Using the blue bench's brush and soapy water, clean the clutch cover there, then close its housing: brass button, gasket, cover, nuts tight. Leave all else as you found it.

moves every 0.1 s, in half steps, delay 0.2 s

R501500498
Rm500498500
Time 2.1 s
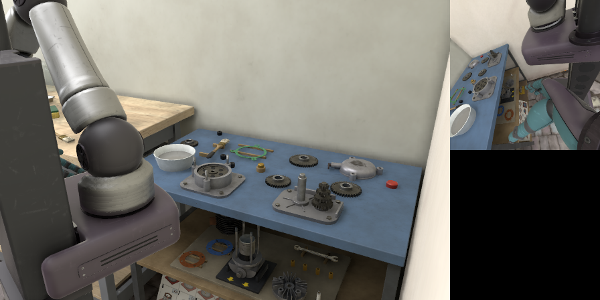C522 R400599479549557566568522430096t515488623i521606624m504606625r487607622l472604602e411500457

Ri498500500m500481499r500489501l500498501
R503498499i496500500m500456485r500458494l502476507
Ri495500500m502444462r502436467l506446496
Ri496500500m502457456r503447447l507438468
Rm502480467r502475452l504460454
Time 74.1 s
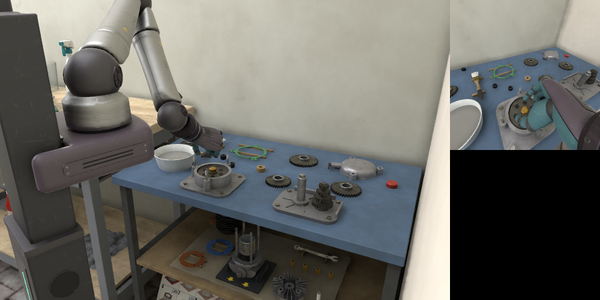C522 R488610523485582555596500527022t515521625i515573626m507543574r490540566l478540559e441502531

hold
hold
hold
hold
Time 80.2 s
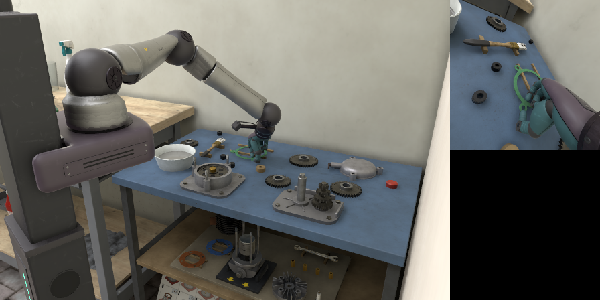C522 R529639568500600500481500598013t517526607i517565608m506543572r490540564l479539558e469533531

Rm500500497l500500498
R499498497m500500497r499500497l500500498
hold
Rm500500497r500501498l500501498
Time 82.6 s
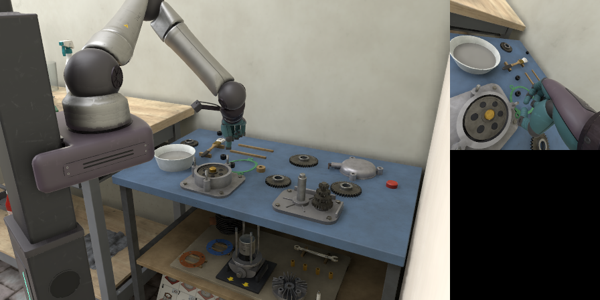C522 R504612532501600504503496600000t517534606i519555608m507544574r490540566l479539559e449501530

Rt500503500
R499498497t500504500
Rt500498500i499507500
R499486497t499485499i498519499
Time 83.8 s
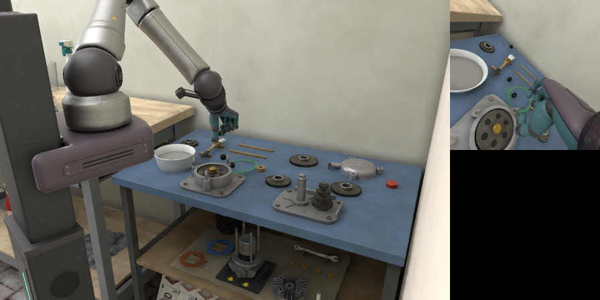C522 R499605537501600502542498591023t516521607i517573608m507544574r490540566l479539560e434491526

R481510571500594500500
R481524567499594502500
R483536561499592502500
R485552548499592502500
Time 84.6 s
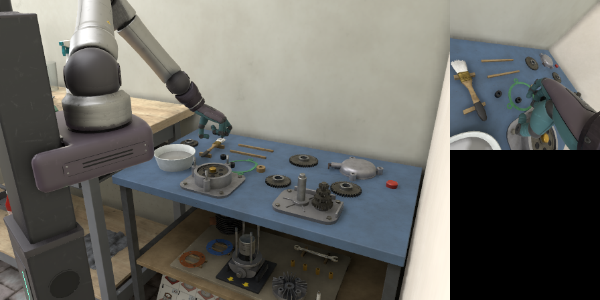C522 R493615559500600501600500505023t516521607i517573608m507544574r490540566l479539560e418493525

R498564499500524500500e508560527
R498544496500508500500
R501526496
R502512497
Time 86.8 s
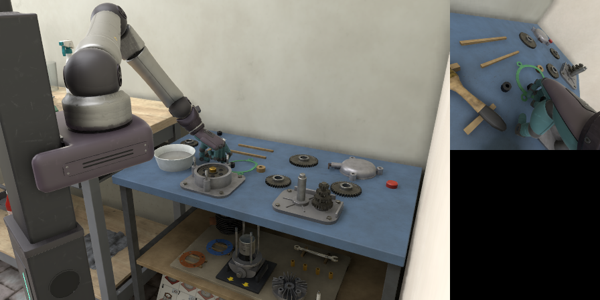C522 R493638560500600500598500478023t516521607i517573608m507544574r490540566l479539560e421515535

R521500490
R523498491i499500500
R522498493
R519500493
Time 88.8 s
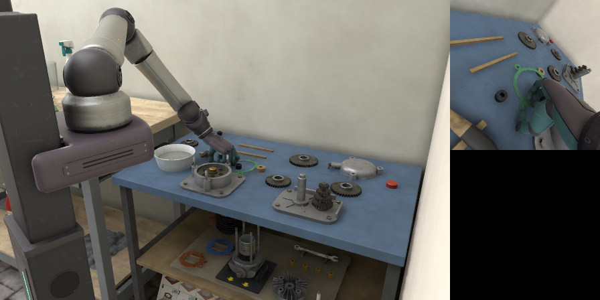C522 R500640558500600500598500478016t517525606i517568607m507544574r490540566l479539560e426517536

hold
Ri500496500
Ri500496501
Ri500496501
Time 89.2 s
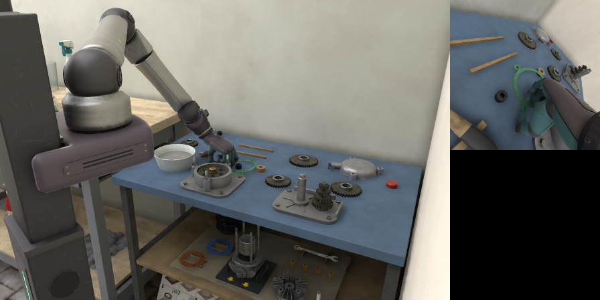C522 R500640558500600500598500478015t517523606i518563607m507544574r490540566l479539560e426518536

Rt500501500i500501500
Rt500504499i500499499m500499498r500500499l500500499
Rt500505499i500498499m500500497r500500497l501500497
hold
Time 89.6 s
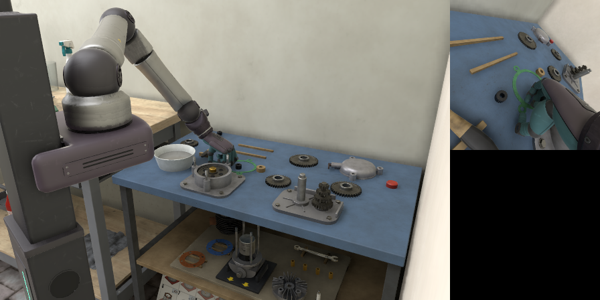C522 R500640558500600500598500478015t517522607i518560608m507544574r490540566l479539560e426517536

Rm500500497r500500497
Rm500500497r500500497l501500497
hold
Rm500500497r500500497
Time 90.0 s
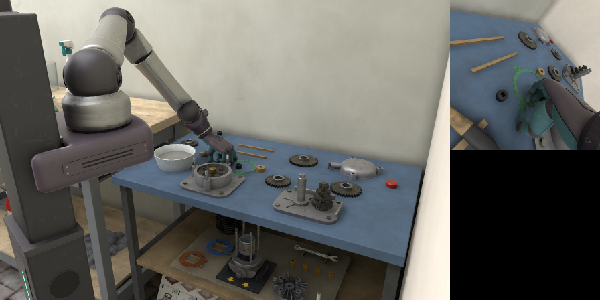C522 R500640558500600500598500478014t517525607i518562608m507544572r490540563l479539557e426517536

Rm500500497l500501498
R499502497
R499494497m500500497r500501498
R499486497
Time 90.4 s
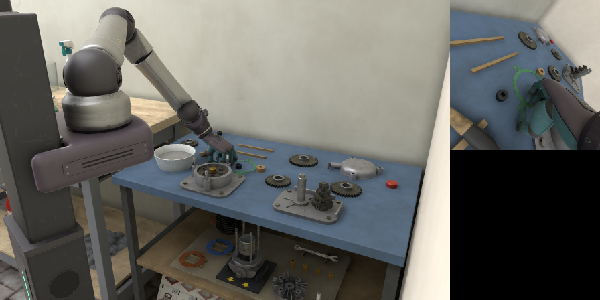C522 R500640558500600500598500478013t517525607i518562608m507544567r490540560l479540554e426517536

R499476497m500501498r500501499l500501499
R499468497498502499500i501495498r500501499
R499454497498506496500
R498442499498510496500r500502499
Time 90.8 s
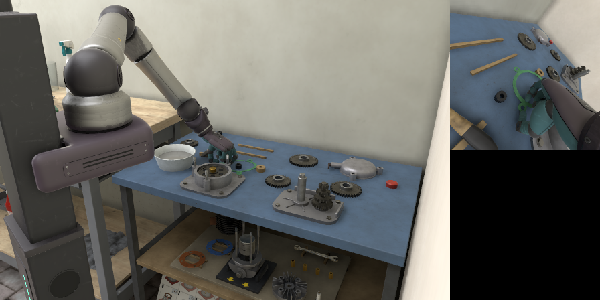C522 R500639558500600500598500478013t517525607i518562608m507544565r490540558l479540553e426516536

R498432499497514493500
R498428499497514493500
R498426499496514492500
R496426495496514495500
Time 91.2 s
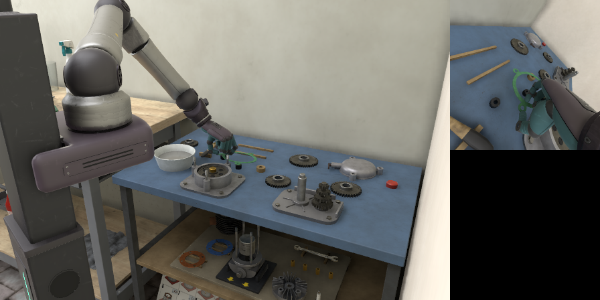C522 R500628558503600498596497472014t517525607i518562608m507545564r490542557l478541552e424510534

R486438481496514495500
R473456465498510496500
R459476446e464470478
R450492438
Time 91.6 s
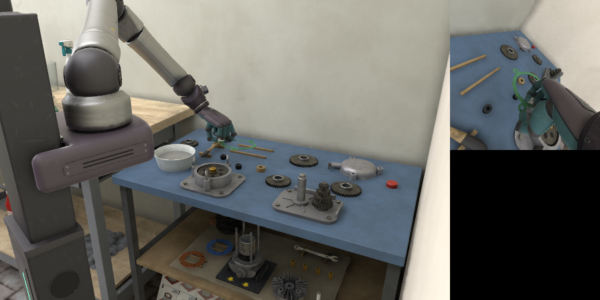C522 R499617557506600496593493465014t517525607i518562608m507545564r490542557l478541552e421503531

R448500431
R447504433
R447504433
R448504434
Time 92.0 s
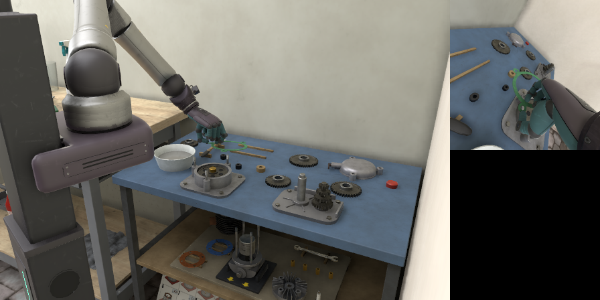C522 R492615548507600496593492463014t517525607i518562608m507545564r490542557l478541552e414498527

R453504437
R459504446
R471502461
R482502476
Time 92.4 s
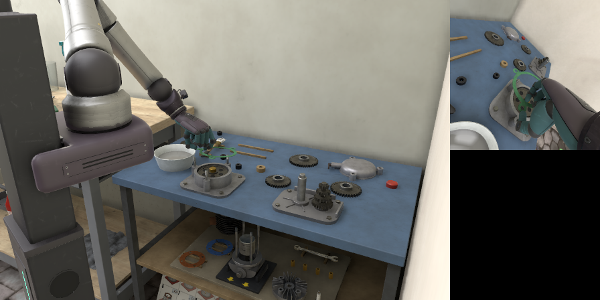C522 R482616536507600496593492463014t517525607i518562608m507545564r490542557l478541552e406496523

hold
R497500493
hold
hold
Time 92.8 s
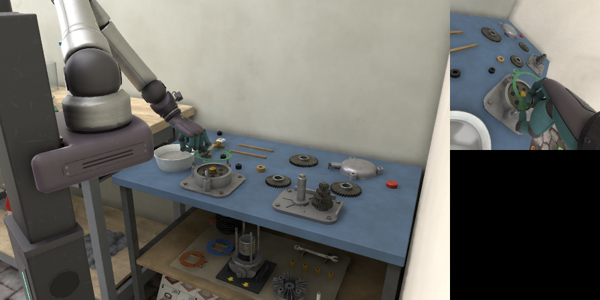C522 R479616532507600496593492463014t517525607i518562608m507545564r490542557l478541552e402495521

hold
R499502497504500501500
R499506497510500500500
R498510496516500498500
R498512496518500498500
R498514496517500500500
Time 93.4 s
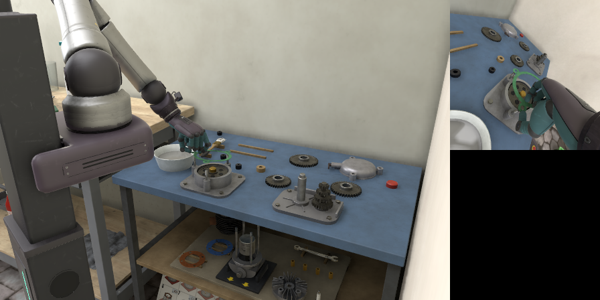C522 R479617532507600498593493463014t517525607i518562608m507545564r490542557l478541552e401495521

R501514496514500500500
R499514497
R501516496
R499518497
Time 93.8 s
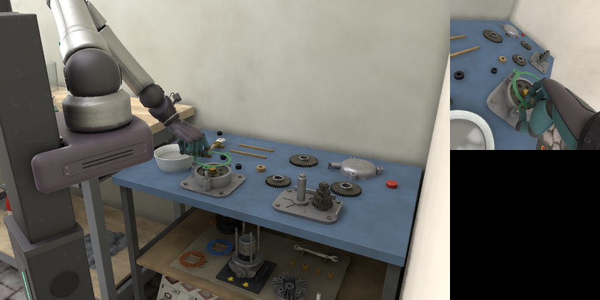C522 R478619532507599507593496463014t517525607i518562608m507545564r490542557l478541552e399498521

R499518497
R501516498
R501514498
Rt499501498i501495497
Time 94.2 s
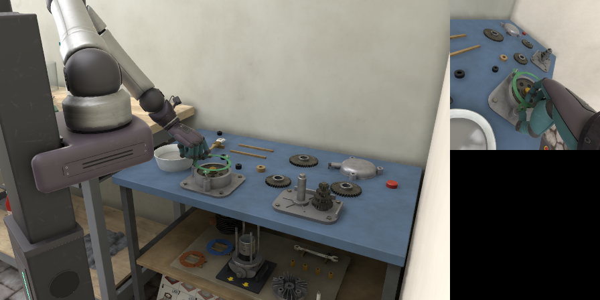C522 R478622532508599509593496463014t517525607i518562608m507545564r490542557l478541552e398501523

hold
hold
hold
R499506497499500497500
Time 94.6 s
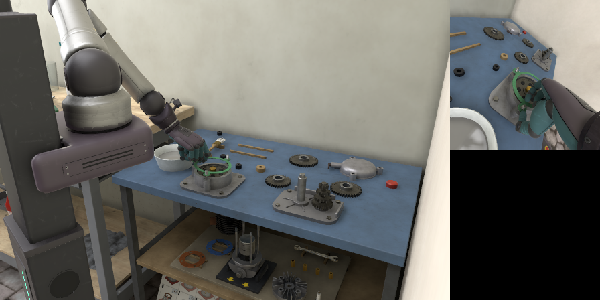C522 R479624532507599509593496463014t517525607i518562608m507545564r490542557l478541552e398503523

R499514497
R499520497498500496500
R499520497498500496500
R499518497
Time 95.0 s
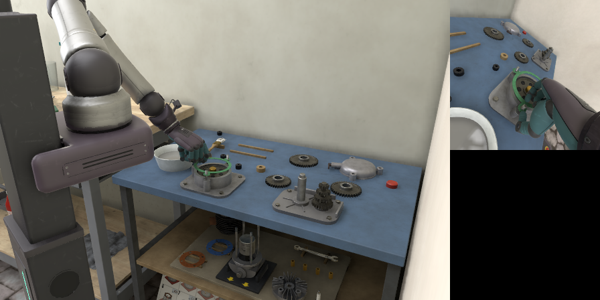C522 R479625532508599509593495463014t517525606i518562608m507545564r490542557l478541552e397504524

R499512497499500497500
R498508499
hold
hold
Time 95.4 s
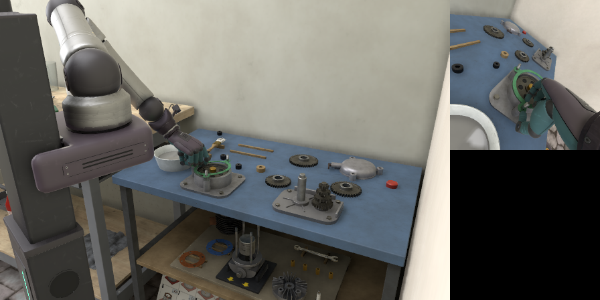C522 R478629532510599507593493463014t517525606i518562607m507545564r490542557l478541552e395509525

R501500498
hold
hold
Rt499501500i500497499
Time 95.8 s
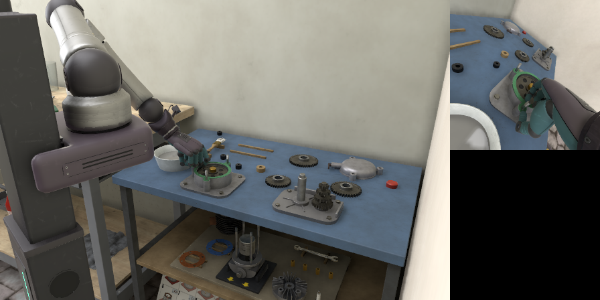C522 R478629532511599507592493463014t517525606i518562608m507545564r490542557l478541552e395509525

Rt501500500i500499500
Rt500498500i500502500
Rt500495500i500505500
hold
R499498497t500499500i499507500m500499503r500500502l500500502
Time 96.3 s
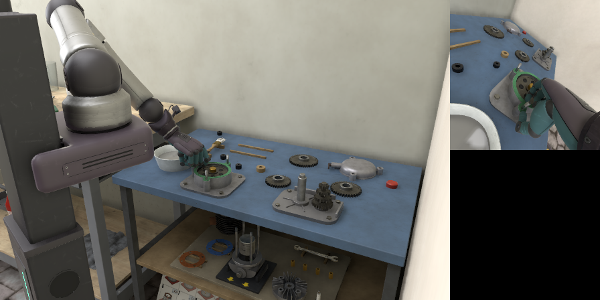C522 R479629532511599507592493463015t517524606i518563608m507545564r490542557l478541552e395509525

Rt500502500m500499506r500500504l500500503
Rm500500506l500500503
Rm500500506r500500504l501498505
Rm500500505r500498504l501498503
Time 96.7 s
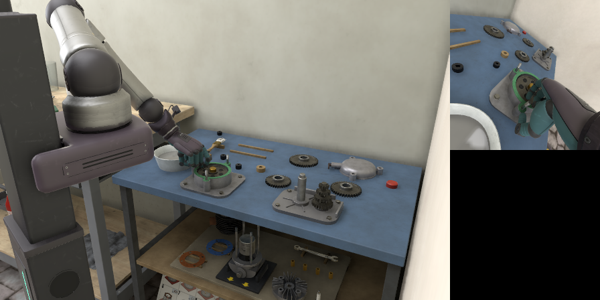C522 R478629532511599507592493463020t517522606i517570608m507544568r490542560l478541554e395509525

R501490498r500498504l501499503
R501480498
R501462498l500500501
R499446497r500500501
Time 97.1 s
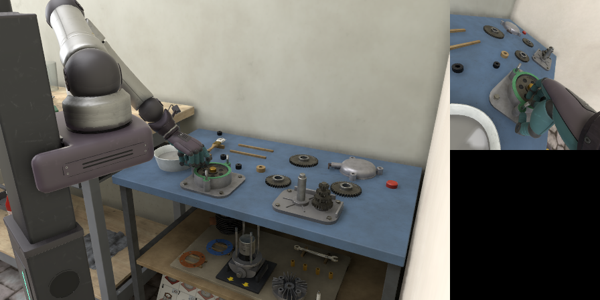C522 R479628532511599507592493463020t517523606i517571608m507544574r490540565l479539558e395509525

R499440497
R499444497e504446476
R501458498e505460482
R499472497e503474488
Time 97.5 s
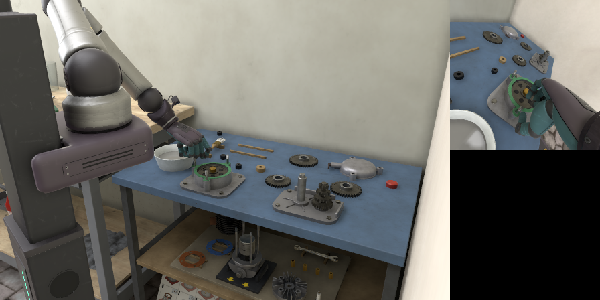C522 R478620532511599508592493463020t517523606i517571608m507544574r490540566l479539559e395502521

R501484498e500486493
Re501494496
hold
hold
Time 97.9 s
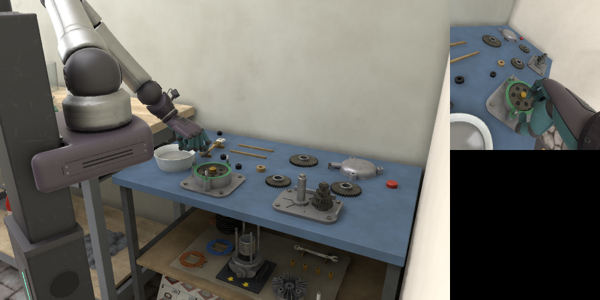C522 R478615532511599507592493463020t517523606i517571608m507544574r490540566l479539559e396496519

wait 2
Rt500499502i500503502m499500501
Rt501490510i499514505m499504513r500499505l500500502
Rt501471515i500537507m498524534r498509529l500500517
Rt499454506i503547501m498564538r496543548l497519540
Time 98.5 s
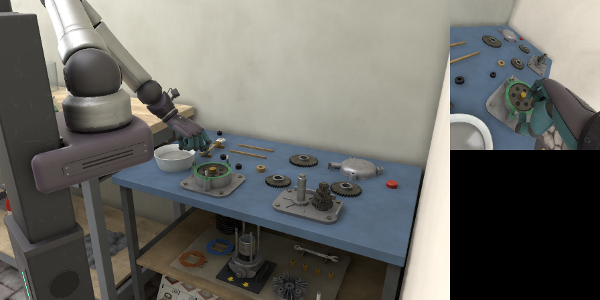C522 R479615532511599507592493463021t517522607i517572609m506544575r490540566l479539559e396496519

Rt496453493i505543494m498579522r496579537l492561539
Rt497467486m500561503r498580512l488583510
Ri502511495r501547494l492564490
Rt500494494m500511494r502517493l499530483
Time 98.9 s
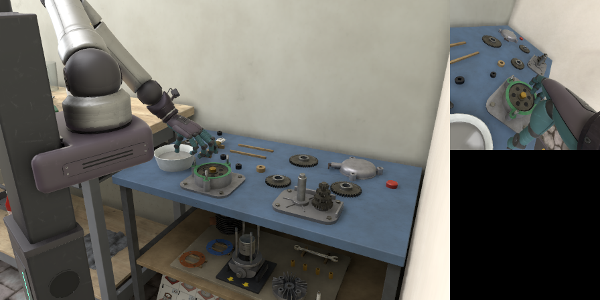C522 R479615532511599507592493463096t516480618i519618612m504598617r486576614l476556599e396496519

Rm500506497r501509495l502509490
R499494497t501505504i500495504m500497503r500500502l503499501
R499484497t500505505m500496504r500498503
R501476496t500504504i500495504m500495504l501498502
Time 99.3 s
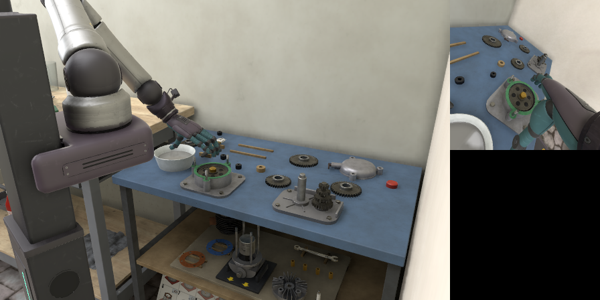C522 R479615532511599507592493463096t515464606i521629608m504630609r488628607l470622587e396496519

R501472496t500505504i500496504m500496504r500496503l501498502
R499476497i500496503r500498502
R499482497
R500488500t500500499m500499500
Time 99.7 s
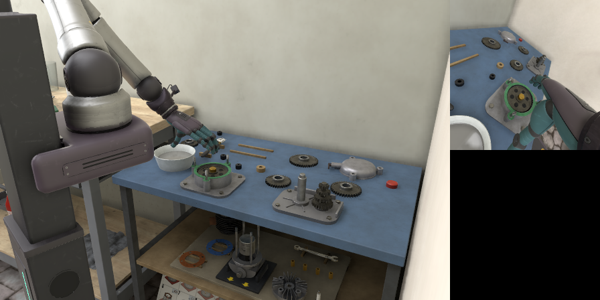C522 R479611532511599507592493463096t515470612i521623613m504623614r488623611l471619590e396493517

R501494498t500505503i500496503m500497501
Rt499500500i500501500m500499500
Rt500505503i500497501m500498501
Rt500512505i500494502m500496501
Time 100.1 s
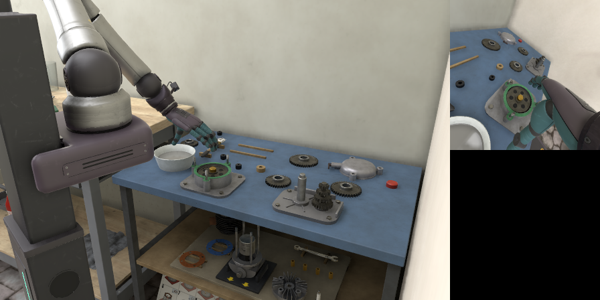C522 R478610532511599507592493463096t515472613i521620615m504621616r488622612l472618591e396491516

Rt500499499i501501499m500501500
B500499500
Rt500492496 B503492500
Ri500502499 B508480500
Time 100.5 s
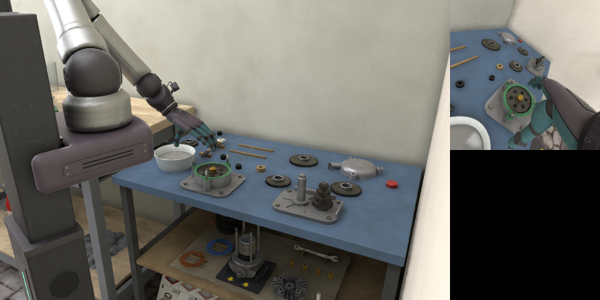C522 R479610532511599507592493463096t515479617i521617616m504619617r488622612l472618591e396491516

B513465500
B517453500
B519446500
B520444500
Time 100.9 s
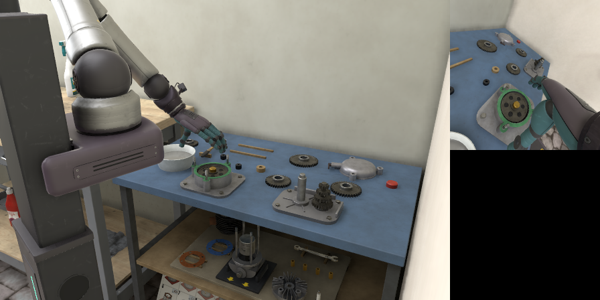C522 R488610527511599507592493463096t515473614i521621614m504621616r488622612l472618591e403491512

B519448500
B516456500
B512468500
B507481500
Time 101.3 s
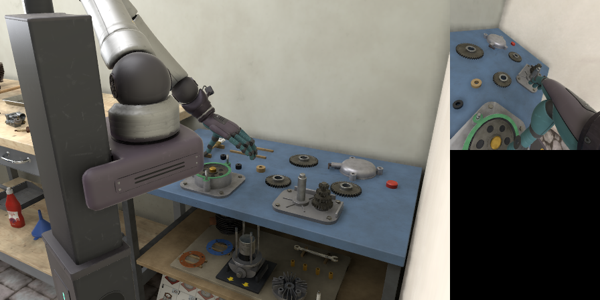C522 R507610516510599507592493463096t515473614i521621614m504621616r488622612l472618591e425491500

hold
hold
hold
hold
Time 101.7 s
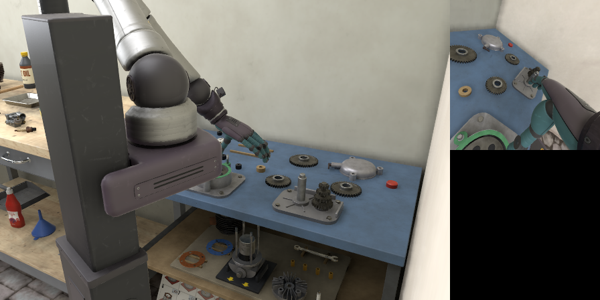C522 R516610512510599507592493463096t515473614i521621614m504621616r488622612l472618591e434491495

hold
hold
hold
hold
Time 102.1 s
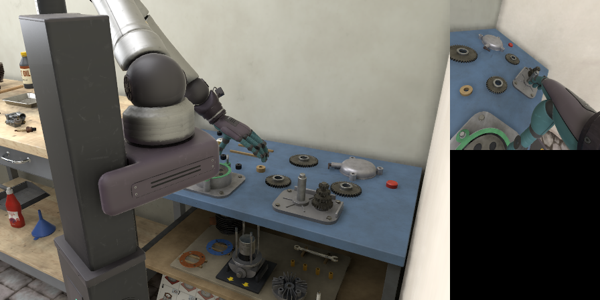C522 R516610512511599507592493463096t515473614i521621614m504621616r488622612l472618591e433491495

R504484498
R512472501500498500500
R535464509500494500500
R561466520499488502500
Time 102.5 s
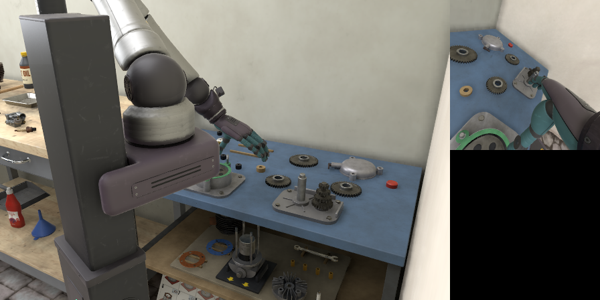C522 R516608512511599507592493463096t515473614i521621614m504621616r488622612l472618591e433491495

R592478531499480502500
R614488538498472503500
R626496542498468503500
R629498541496466502500
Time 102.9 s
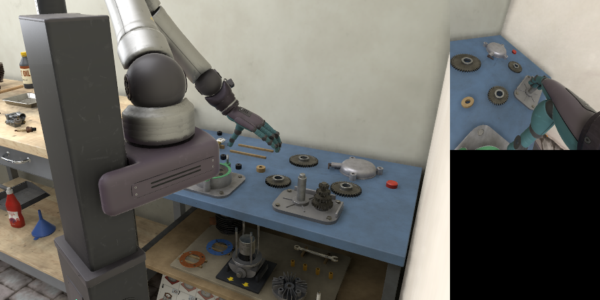C522 R527604516509599507595493470096t515473614i521621614m504621616r488622612l472618591e440487496

R629498541497464501500
R629498541497464501500
R629498541499464502500
R631498542499464502500
